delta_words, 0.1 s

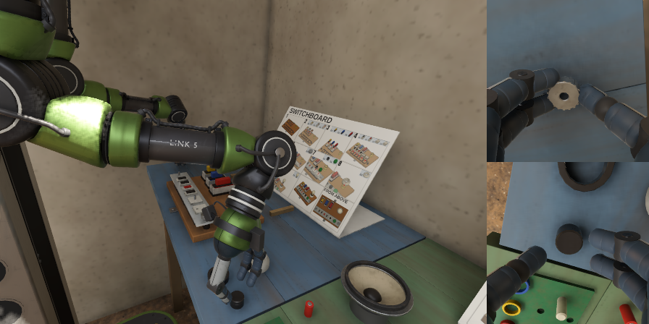R 0 361 331, 0 100 0, 63 0 78, 34, tips 0 -26 146, 12 25 146, -12 25 146. L -247 378 963, 0 100 0, -12 0 99, 14, tips 0 16 144, 12 -15 146, -12 -16 146. Base. Camera 1226, 1 36 93, 100 -3 0

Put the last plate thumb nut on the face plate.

R right 0 close 1t500501500i500500500m500500500 L right 6 up 28 near 32 tipnear 1 ccw 3 close 14t500482492i500515493m500519492 B500500500
